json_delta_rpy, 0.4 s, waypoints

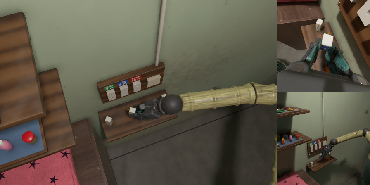R 759 -154 119, 48 42 -77, 66 -75 0, 25. Base. Camera 427 83 1177, 35 -26 -90, -60 -80 0

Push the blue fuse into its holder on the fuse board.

{"arm": {"position": {"x": 4.0, "y": 14.1, "z": 48.4}, "rotation": {"roll": 0.1, "pitch": 0.1, "yaw": -26.1}, "grip": 0.00}, "base": {"forward": -0.1, "left": 0.0, "turn_left": 0.0}}
